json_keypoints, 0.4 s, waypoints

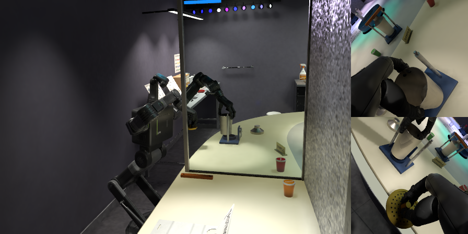R 333 -18 150, 0 0 -100, 81 58 0, 7, tips 15 33 124, 25 54 126, 7 56 125, -11 43 56, -22 41 51. L 481 197 168, 0 1 -100, -99 15 0, 79, tips 15 1 124, 23 -93 125, 6 -93 125, -10 -43 56, -22 -42 51. Base. Camera 1342 -1669 663, -55 80 -23, 83 55 -5
{"right": {"points": [333.1, -17.7, 269.8, 322.3, -25.4, 149.8, 344.1, -9.7, 149.8], "thumb": [15.5, 32.7, 124.5], "index": [25.1, 53.6, 126.2], "middle": [6.8, 55.6, 125.1], "ring": [-10.5, 42.9, 56.1], "little": [-21.9, 41.3, 50.8]}, "left": {"points": [481.4, 195.3, 287.7, 432.4, 203.9, 167.8, 530.3, 189.3, 167.7], "thumb": [15.2, 0.8, 124.4], "index": [23.3, -93.4, 125.1], "middle": [6.1, -92.9, 125.3], "ring": [-10.3, -43.1, 56.3], "little": [-21.9, -41.8, 51.1]}, "base": [0.0, 0.0, 0.000]}

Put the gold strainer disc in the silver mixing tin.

{"right": {"points": [332.8, -18.3, 269.8, 324.9, -23.8, 149.7, 341.1, -12.1, 149.8], "thumb": [18.4, 46.3, 120.4], "index": [22.0, 43.8, 122.4], "middle": [5.9, 50.6, 122.4], "ring": [-9.8, 42.4, 55.7], "little": [-21.1, 40.5, 51.5]}, "left": {"points": [501.8, 201.3, 269.4, 460.7, 209.0, 149.4, 543.6, 196.6, 149.5], "thumb": [16.7, -25.2, 124.4], "index": [21.4, -76.6, 125.3], "middle": [6.6, -82.0, 124.3], "ring": [-10.4, -43.4, 56.1], "little": [-21.5, -41.8, 51.2]}, "base": [0.0, -0.1, 0.000]}
